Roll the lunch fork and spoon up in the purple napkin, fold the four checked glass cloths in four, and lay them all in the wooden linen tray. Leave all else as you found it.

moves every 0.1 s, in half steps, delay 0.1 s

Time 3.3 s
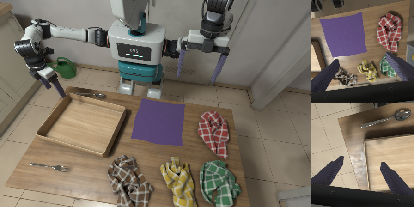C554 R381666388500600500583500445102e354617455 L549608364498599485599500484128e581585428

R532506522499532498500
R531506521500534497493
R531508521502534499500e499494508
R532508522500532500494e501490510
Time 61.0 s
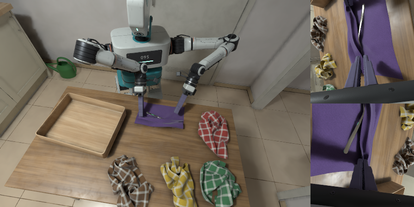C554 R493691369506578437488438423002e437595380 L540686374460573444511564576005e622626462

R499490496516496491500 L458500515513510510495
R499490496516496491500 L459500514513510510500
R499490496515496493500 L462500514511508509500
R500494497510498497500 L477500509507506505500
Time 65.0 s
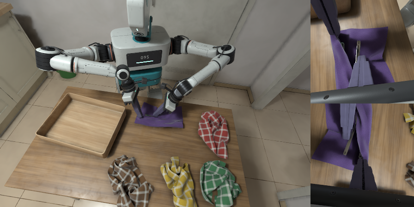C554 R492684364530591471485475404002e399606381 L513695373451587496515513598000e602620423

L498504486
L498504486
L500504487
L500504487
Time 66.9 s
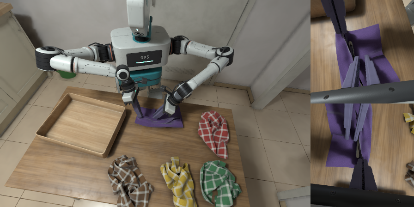C554 R492684364530591471485475404002e399606381 L512695370451587497515512598019e600621421

L502506509504500499506
L501506507
L501506507502500499505
L502506509502500499500
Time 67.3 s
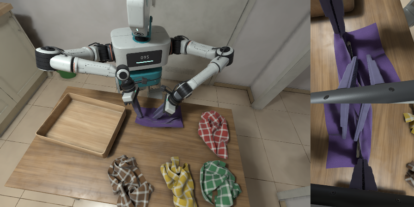C554 R492684364530591471485475404002e399606381 L512695371452588498515510598030e600621421

L504506507502500499505
L502506509
L502506509502500499506
L502506509503502500500
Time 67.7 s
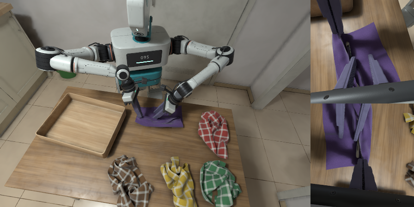C554 R492684364530591471485475404002e399606381 L512694372452588499515510598040e600620422

L502506509503502500505
L502506509503500497500
L504506507503500497506
L502504506
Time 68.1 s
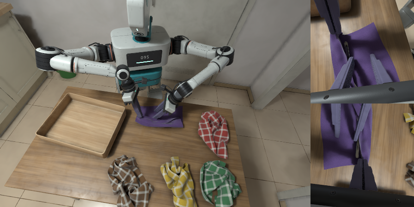C554 R492684364530591471485475404002e399606381 L513695374452588501515507599050e600620422

L502504506
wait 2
L501504502
hold
L501502502
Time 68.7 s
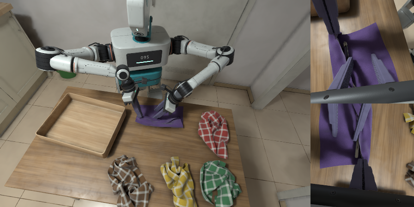C554 R492684364530591471485475404002e399606381 L513695375452588502516507599050e601620422

L504492502
L508480503
L514472504e507484515
L517474504500500497500
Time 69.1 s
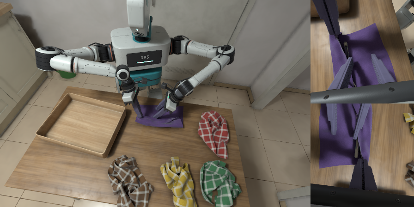C554 R492684364530591471485475404002e399606381 L515691375452588501516507599050e602619424

L521478503502500493500
L525482505502500490500
R501504504495502504500 L528484505502500490500
R502506509488502508500 L529486507501500492500
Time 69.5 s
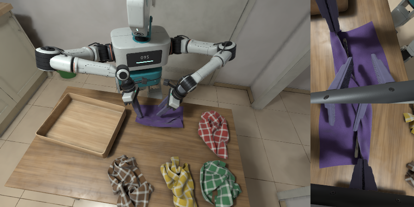C554 R492684364529591470485473405002e400605380 L520687377458591503516505599050e602615426

R502506512487502509500 L531486508501500492500
R501506510488502508500 L531486508501500489500
R501506510488502508500 L529486507501500489500
R502506509487502509500 L529486507502500490500
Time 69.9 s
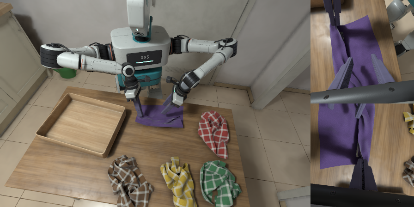C554 R493685367523589460485463408002e408601380 L527683378465594503516503599050e603612429

R502506509487502509500e549474503 L532486507502498490500
R502506509488504508500e549476505 L532486507502498490500
R501508510489504509500 L531488508502500490500e499484511
R501510510488504510500 L531490505501500489500e499482511
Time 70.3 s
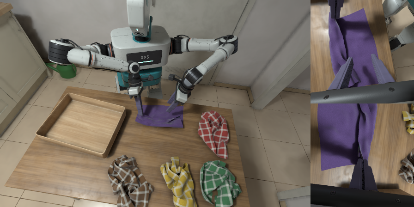C554 R493687369516586451486453413002e419596380 L534680380471596504515500599050e604610432

R502510509487504509500 L531492505499500490500e502488512
R502510509488504508500 L534496506498500488497
R501512510489504509500 L536498506498500488500
R501512510488504510500 L535500507498500488500
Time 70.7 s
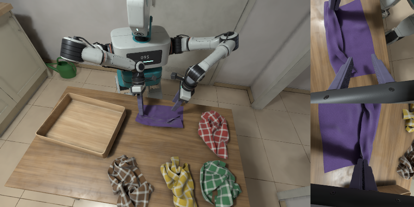C554 R493689371508582443487444418002e432593381 L541679381480598503515500599050e605607435

R501514507488504510500 L535502507500502487500
R501514504488504508500 L534500506500500487496
R501516504488506508500 L534500503498500488500
R501516504489506509500 L534500506498500491500
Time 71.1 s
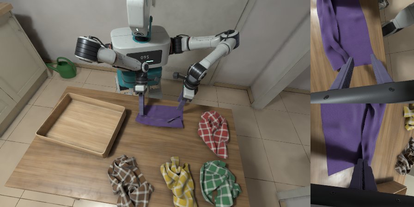C554 R494693372501576435488436424002e446594383 L549679382489599502516500599046e606607438

R501510504 L520500504499500493500
L504500502500500497500
hold
L500500500
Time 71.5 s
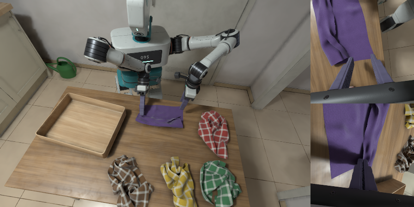C554 R494694373498575433488434426002e450594383 L551679383491600502515500599046e606607439

hold
hold
R499496498500500500510
R499494498500500500518
R500494500
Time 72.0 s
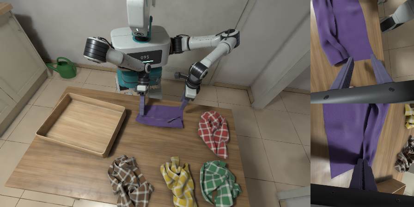C554 R494693373498575434488434426002e449594383 L551679383491600502515500599046e606607439

R501494502
hold
R501496502
R502488512503500500500 L500504503
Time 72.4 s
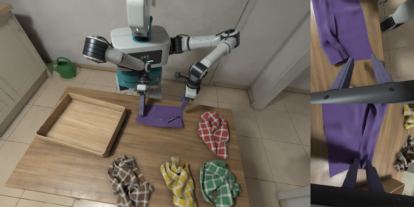C554 R494692373498575434489434426020e449593384 L551679383491600502515500599046e606607439

R504478523507500499500 L501510504
R504474526507500499500 L501512507
R504476523509500498504 L500512506500500500497e500496503
R505484525516500497500 L500510506
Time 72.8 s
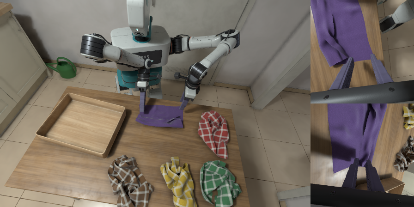C554 R494687377499578437488437423020e445591385 L551681384491600502515500599046e607607439

R504490523521500497509 L500510506
R505494522526500496500 L502512506
R505496522527500495505 L501512504
R506498519530500495500 L500510506
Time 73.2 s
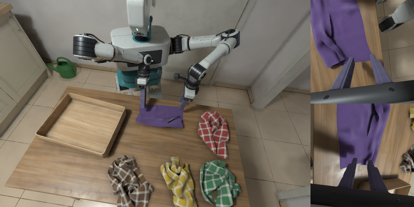C554 R495685382500586449487449415029e438592383 L551684385491600502515500599043e607607440

R506500519530500495505 L498510507
R506502519530502495500 L500512506500500500497
R504504517530500495500 L501512507
R503506513529500494500 L501512507
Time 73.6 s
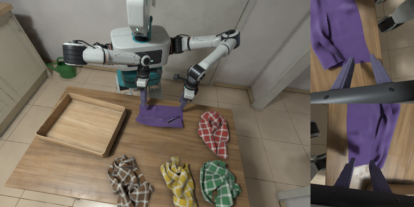C554 R497685387504596472485473405039e427599377 L551686387491600502515500599043e608608440

R502512512529500494500e470532486 L500512506
R503516510529500497500 L500512506
R504518507526500496500 L501510504
R503512503516500497500 L501506504
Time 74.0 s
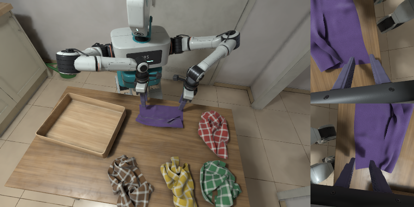C554 R497687389507599492485493401039e422605374 L551689388491600502515500599040e609609440

hold
hold
R500500500500502500500
hold
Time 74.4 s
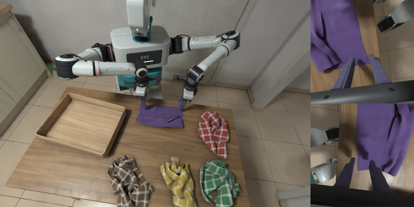C554 R498689390508600499485500401039e420608373 L551689389491600502515500599040e609610440

R500502500500498500500
R500508500500494500500 L500508500500494497500
R500518500500490503500 L502518499500488497500
R499522498500486503500 L503522500500486497500
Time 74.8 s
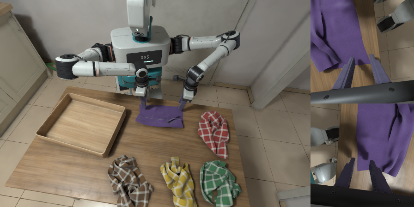C554 R498690390508600499487500401039e421609372 L551691388492600502512499599040e609610440

R502522499500486503500 L501522502500484497497
R502520499500486503500 L501522502500484497500
R502520499500488503500 L501520502500486497500
R500512500500492503500 L500512500
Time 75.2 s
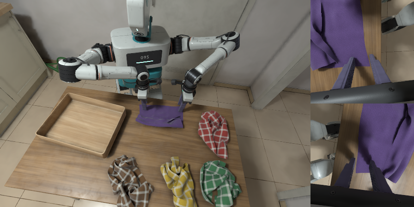C554 R498695389506600500498500400039e423612370 L552695389494600501501499600037e608610438

L500504500500498500500
R500500500
hold
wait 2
R500502500
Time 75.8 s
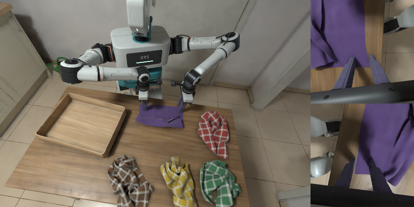C554 R498696389505600500500500400039e424612370 L552696389494600501498499600037e608610438

R500504500 L500504500
R500506500 L500506500
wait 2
R500506500
R500506500500500500495 L500508500503500500497
hold
